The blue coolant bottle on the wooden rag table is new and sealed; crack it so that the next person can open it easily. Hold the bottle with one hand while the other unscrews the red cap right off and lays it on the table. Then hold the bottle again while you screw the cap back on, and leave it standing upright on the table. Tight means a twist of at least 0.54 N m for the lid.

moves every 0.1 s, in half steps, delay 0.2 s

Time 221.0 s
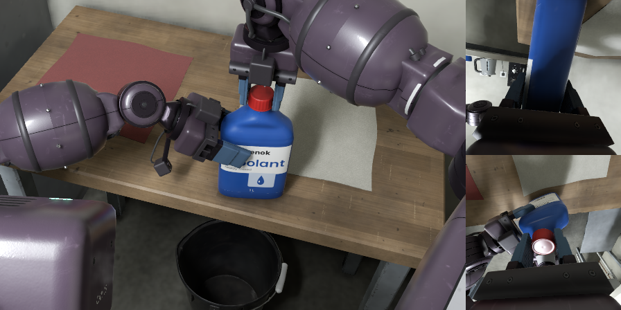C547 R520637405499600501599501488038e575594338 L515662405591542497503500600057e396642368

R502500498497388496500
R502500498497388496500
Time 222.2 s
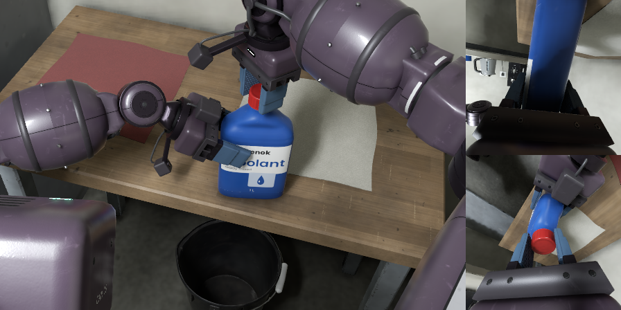C547 R520637404498600500438499578038e575594338 L515662405591542497503500600057e396641368

R502498500500392498500
R502496502500402498500
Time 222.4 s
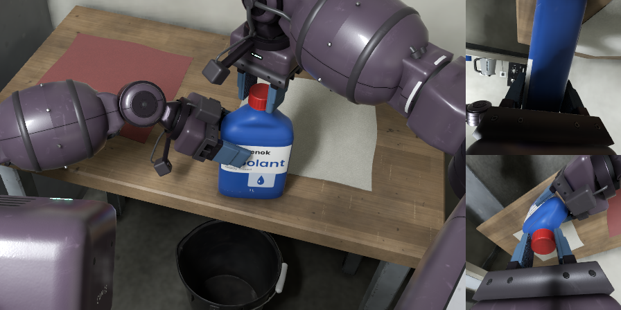C547 R520637404499600499413499549038e574594338 L515662406591542497503501600057e396641368

R502492502500424498500
R500490500500450498500
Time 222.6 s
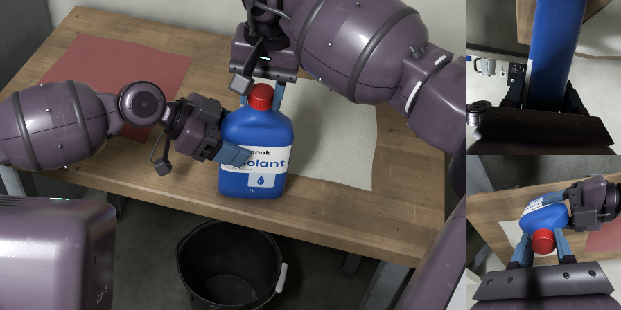C547 R520636404499600499401499512038e574594338 L515662405591542497503500600057e396641368

R500494500500476498500
hold
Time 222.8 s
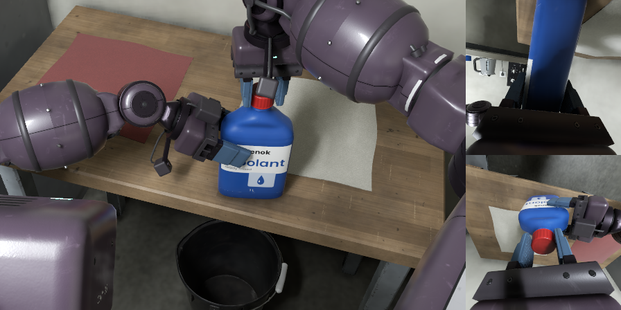C547 R520636405499600500401499484038e574594338 L515662406591542497503501600057e396641368

hold
hold
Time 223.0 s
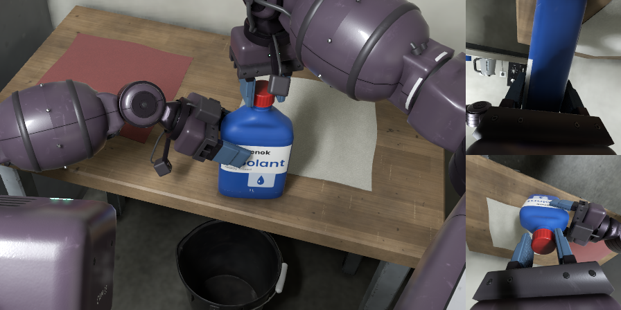C547 R521635405500600500404500474038e574593338 L515662405591542497503500600057e396641368

R500480498
R506464499
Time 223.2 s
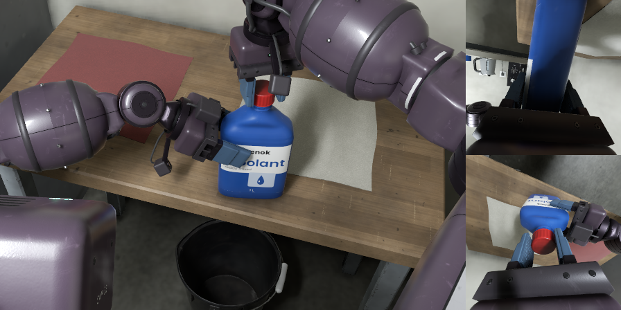C547 R521635405500600500404500473038e574593338 L515662406591542497503501600057e396641368

R539464495500502500500
R576484489500506500500
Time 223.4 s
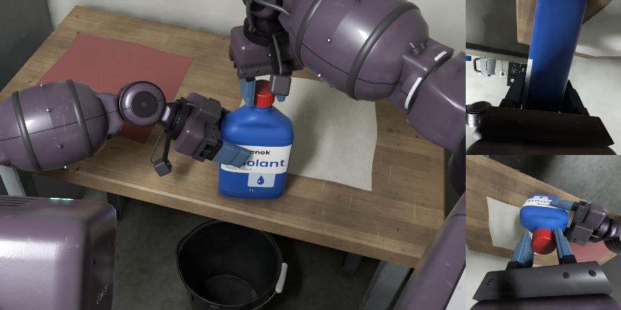C547 R521634405500600500404500473038e574593338 L515662406591542497503501600057e396641368

R602498486500510502500
R607504485500512502500 L500500500
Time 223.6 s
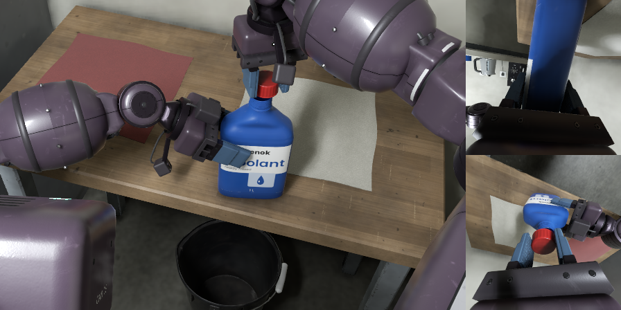C547 R523630404500600500404500473038e576590337 L515662405591542497503500600057e396641368

R606512486500512500500
R604524486500512500500
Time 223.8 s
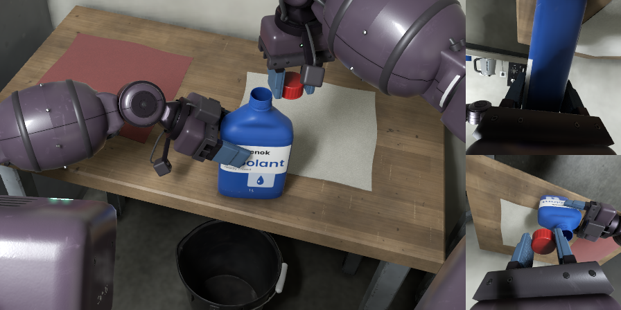C547 R533630403500600500403500477038e582590333 L515662405591542497503501600057e396641368

R592548489500512500500
R576570491500512500500
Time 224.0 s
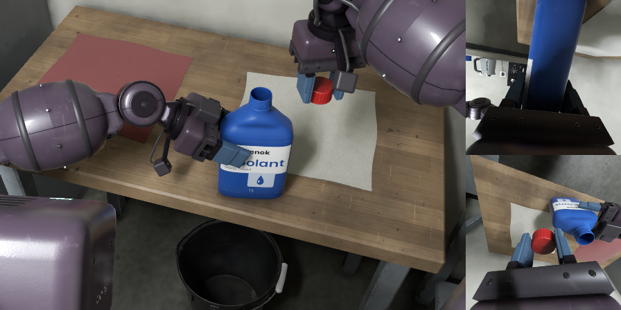C547 R544630401500600500402500481038e588591328 L515662405591542497503501600057e396641368

R549590494500512498500
R529600495500512498500
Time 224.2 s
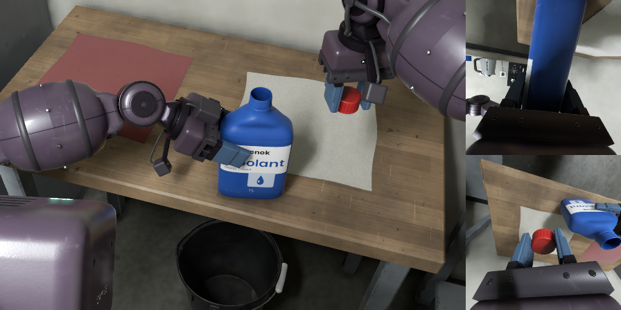C547 R553634400499600500401499485038e593592324 L515662405591542497503500600057e396641368

R510606499500512500500
R504610500500512500500e496544502 L500500500
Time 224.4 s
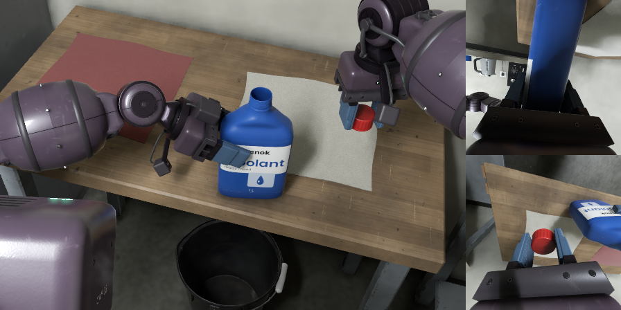C547 R559643399500600500401500489038e595596321 L515662405591542497503501600057e396641368

R498610500500510500500
R498608500500508500500
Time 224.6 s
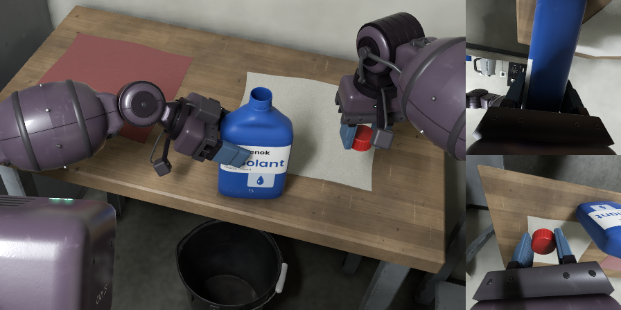C547 R561654399500600500400500493038e596601321 L515662405591542497503500600057e396641368

R500602500
R500596500
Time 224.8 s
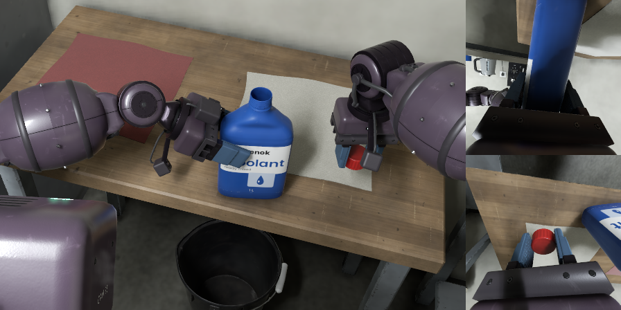C547 R560665399500600500400500497038e595606322 L515662405591542497503501600057e396642368

R500574500
R500550500
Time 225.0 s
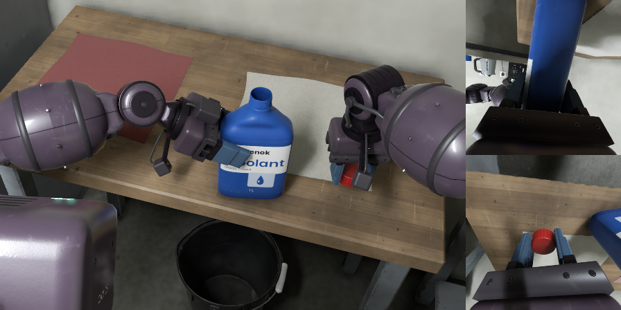C547 R560675399500600499400500499038e593611322 L515662405591542497503501600057e396642368

R500524500
hold
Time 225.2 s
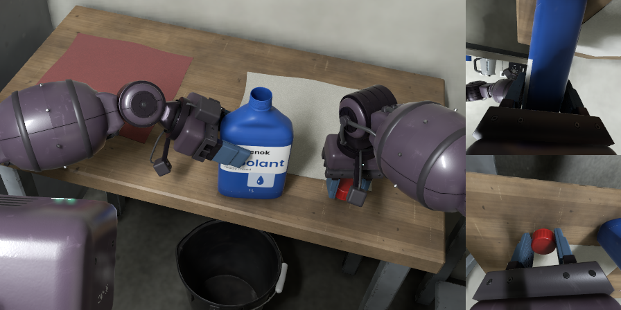C547 R560684399500600499400500499038e592615322 L515662406591542497503501600057e396642368

hold
hold
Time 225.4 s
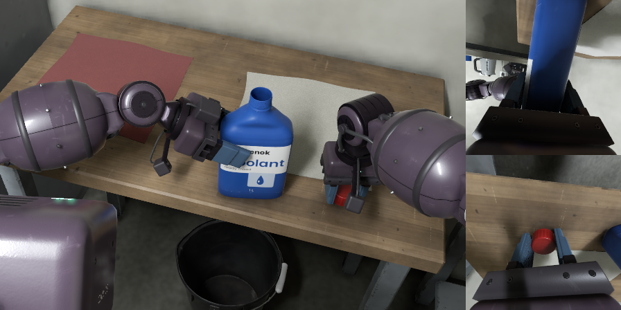C547 R561687399500600500400500499038e591617323 L515662405591542497503501600057e396642368

R500502500
R500508500
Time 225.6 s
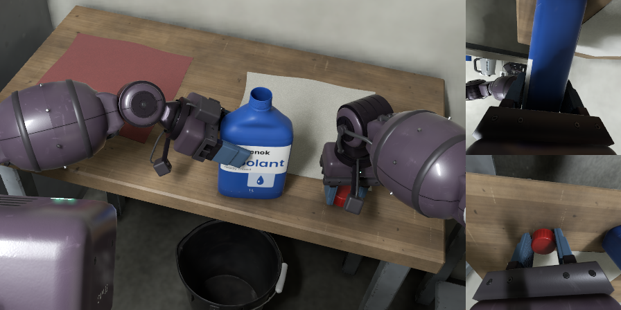C547 R560687399500600500400500499038e591617323 L515662405591542497503501600057e396642368

R500512500
R500514498
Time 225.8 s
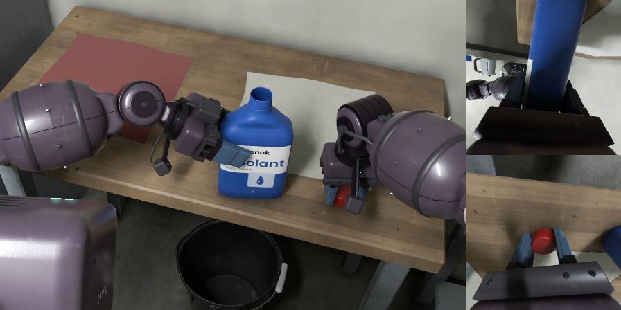C547 R560687399500600500400500499038e591617323 L515662405591542497503501600057e396642368

R500512500
R500500500
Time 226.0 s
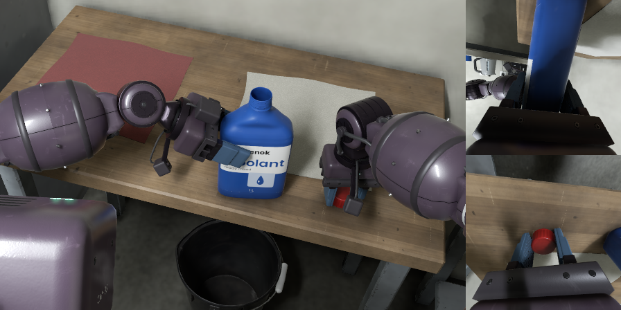C547 R560688399500600500400500499038e591617323 L515662405591542497503501600057e396642368

hold
hold
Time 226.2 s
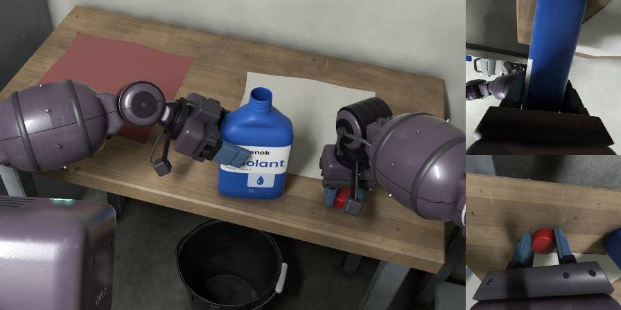C547 R560688399500600500400500499038e591618323 L515662405591542497503500600057e396642368

hold
L500500500500500500500
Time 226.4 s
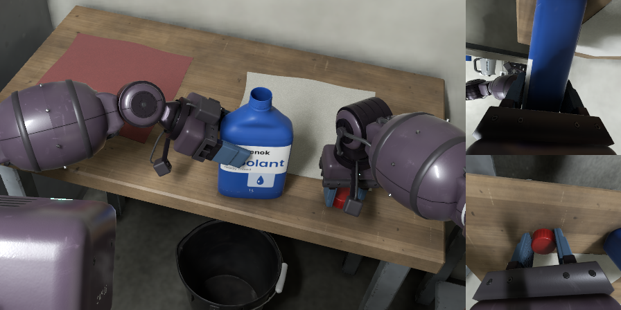C547 R560688399500600499400500499038e591618323 L515662406591542497503501600057e396642368

hold
R500500500500500500511
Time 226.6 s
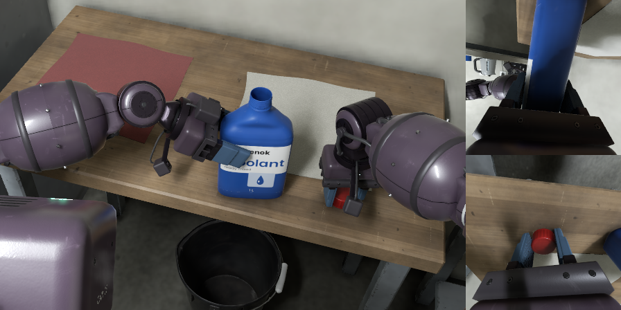C547 R560688399500600500400500499038e591618323 L515662405591542497503500600057e396642368

hold
hold
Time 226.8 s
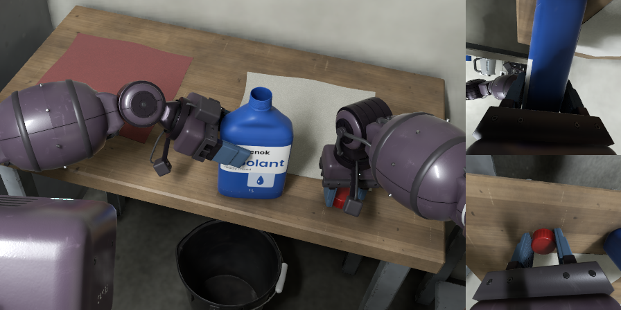C547 R560688399500600500400500499038e591618323 L515662406591542497503501600057e396642368

hold
hold
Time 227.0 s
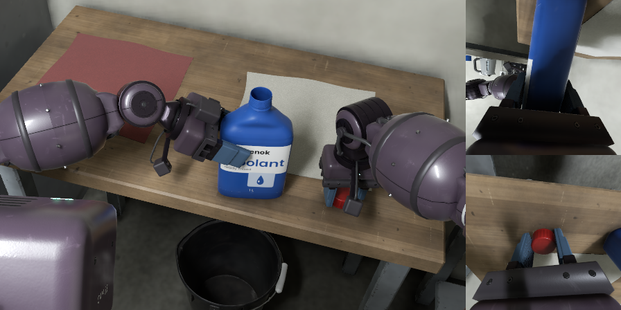C547 R560688399500600499400500499038e591618323 L515662406591542497503501600057e396642368

hold
hold
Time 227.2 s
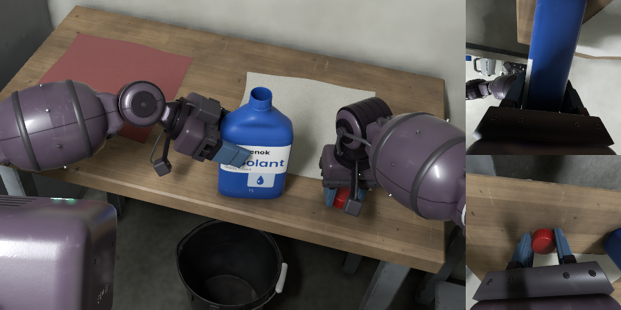C547 R560688399500600499400500499038e591618323 L515662406591542497503501600057e396642368

hold
R500490500500500500517
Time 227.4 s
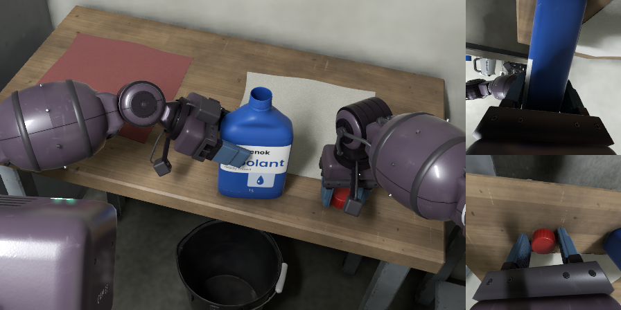C547 R560688399500600500400500499049e591618323 L515662406591542497503501600057e396642368

R500474500
R500458500
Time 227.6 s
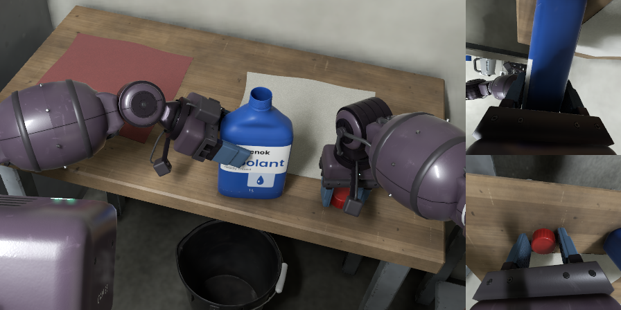C547 R560688399500600500400500499049e591617323 L515662406591542497503501600057e396642368

R500450500
R500458500
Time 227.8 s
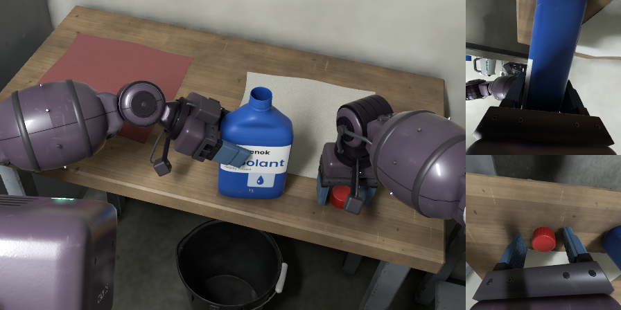C547 R560686399500600500400500499066e591616322 L515662406591542497503501600057e396642368

R500476500
R500496498500500500500
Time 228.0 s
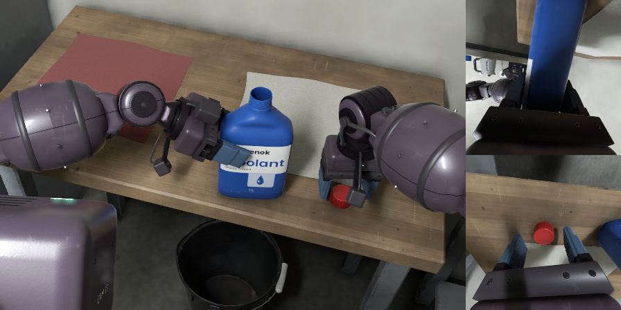C547 R560681399500600500400500499066e592614322 L515662406591542497503501600057e396642368

hold
hold
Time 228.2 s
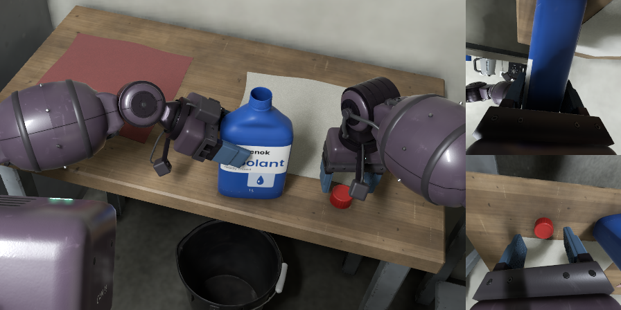C547 R560678399500600500400500499066e593612322 L515662406591542497503501600057e396642368

R500524500500500500488
R498546502
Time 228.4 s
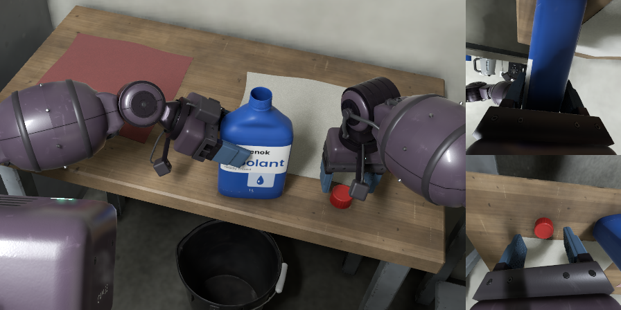C547 R560678399500600500400500499066e593612322 L515662406591542497503501600057e396642368

R498556500
R500540500
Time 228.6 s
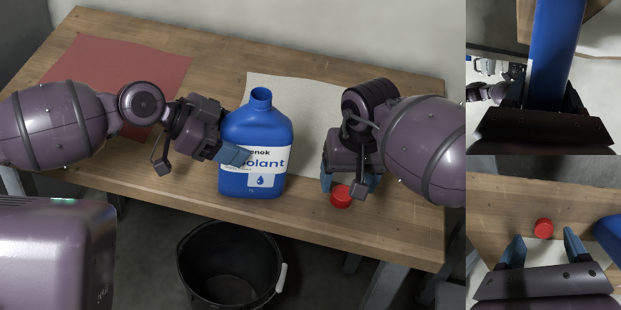C547 R560679399500600500400500499066e593613322 L515662405591542497503501600057e396642368

R500522500
R500510500
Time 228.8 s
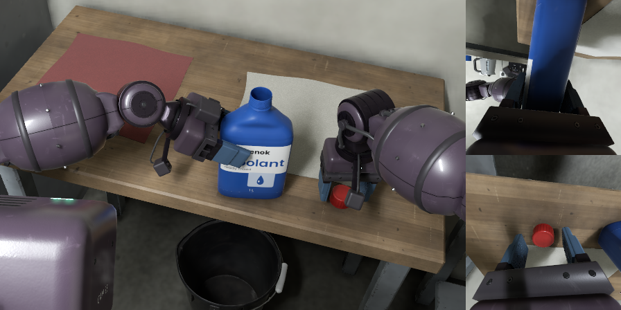C547 R560685399500600499400500499054e591616322 L515662406591542497503501600057e396642368

R500502500
R500500498500500500476
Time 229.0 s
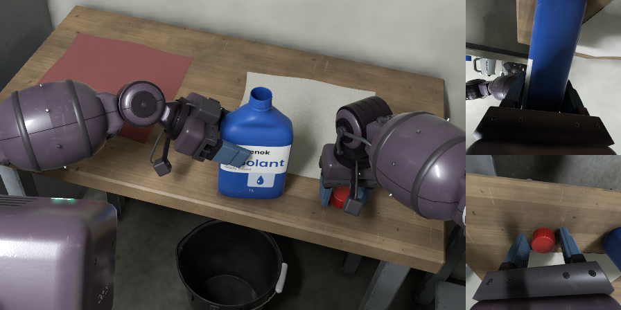C547 R560688399500600500400500499054e591617323 L515662406591542497503501600057e396642368

hold
R500500500
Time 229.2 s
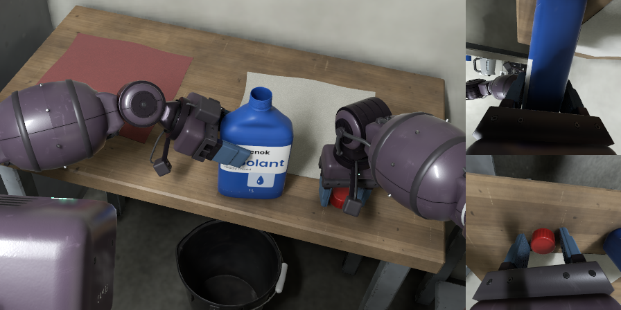C547 R560688399500600500400500499054e591618323 L515662406591542497503501600057e396642368

hold
R500498500
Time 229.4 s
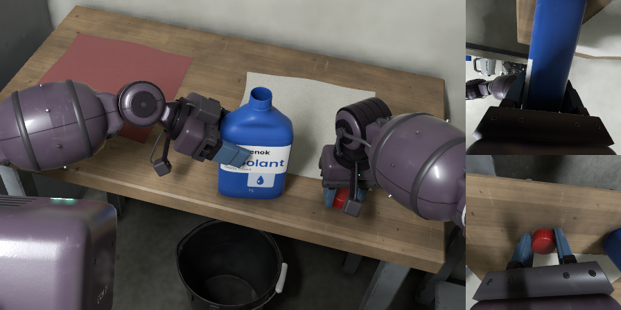C547 R560688399500600500400500499038e591618323 L515662406591542497503501600057e396642368

R500482500
R500460500
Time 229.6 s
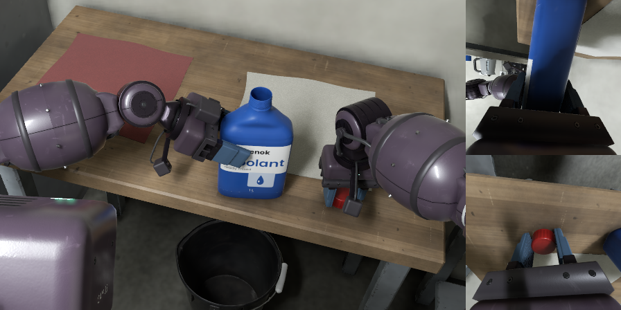C547 R560688399500600500400500499038e591618323 L515662406591542497503501600057e396642368

R500430500
R500410500
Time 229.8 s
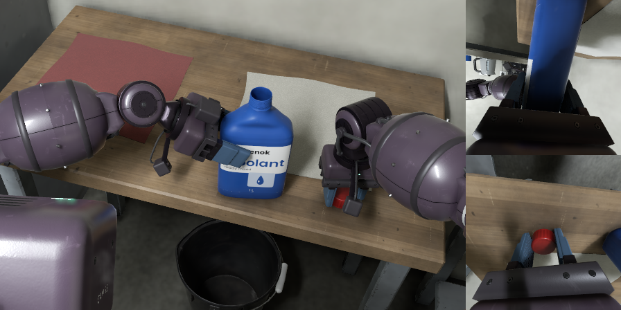C547 R560687399500600500400500499038e591617322 L515662406591542497503501600057e396642368

R500396500
R500394500
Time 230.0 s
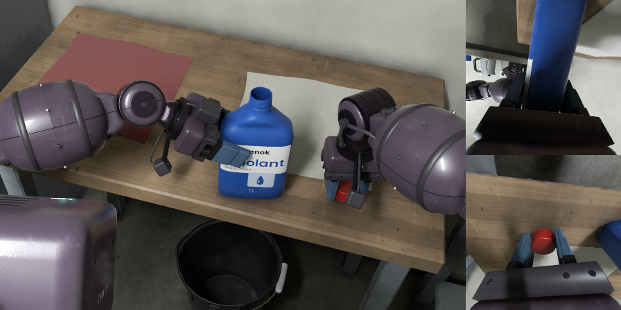C547 R560681398500600500400500499038e592614322 L515662406591542497503501600057e396642368

R500392500
R498392500
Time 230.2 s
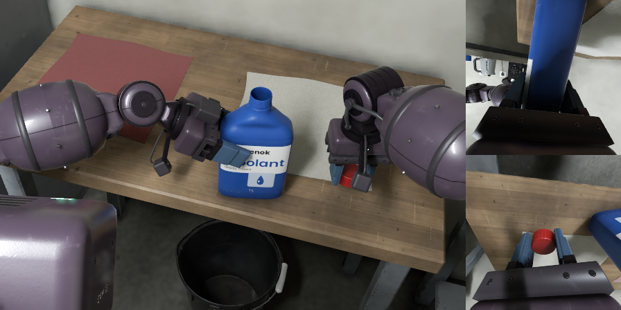C547 R560671399500600500400500499038e594609322 L515662406591542497503501600057e396642368

R498394500
R494394501
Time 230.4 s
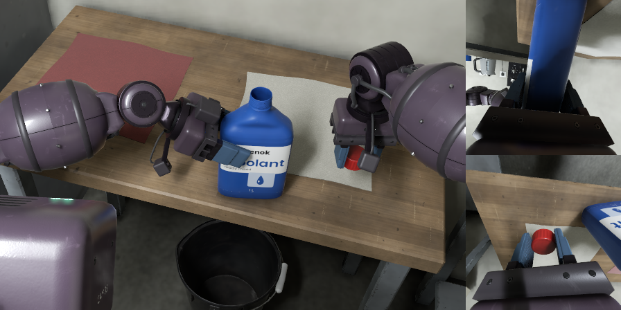C547 R560660399500600500400500499038e595604321 L515662406591542497503501600057e396642368

R477398503
R455408505
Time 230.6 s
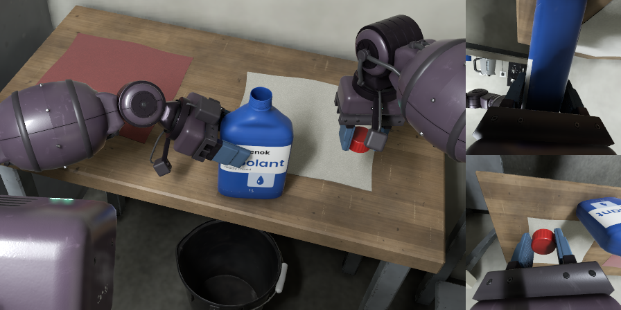C547 R560649399500600500400500499038e596599321 L515662406591542497503501600057e396642368

R428430510
R412452514
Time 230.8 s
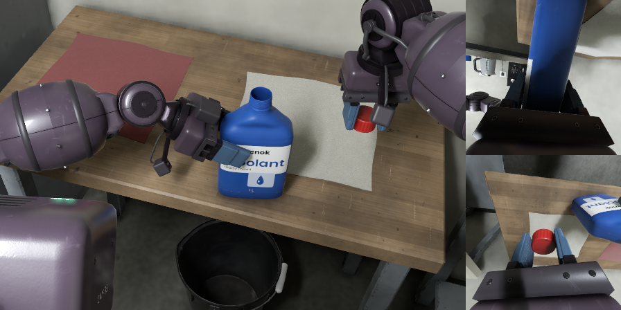C547 R558639399500600500400500499038e595594322 L515662406591542497503501600057e396642368

R400478514
R395492516
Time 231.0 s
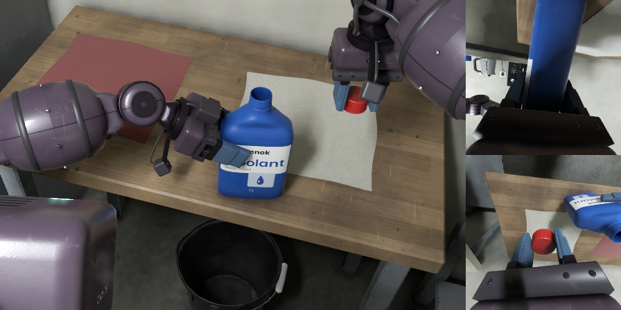C547 R552631400500600500400500499038e592591325 L515662406591542497503501600057e396642368

R398500514
R406500513e443494540
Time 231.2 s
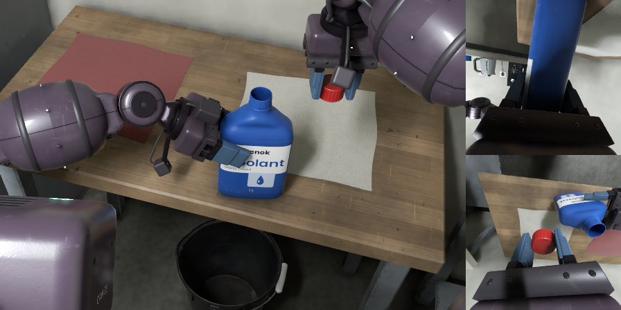C547 R542628401500600500400500499038e587590329 L515662406591542497503501600057e396642368

R426498509502500500500
R451500506
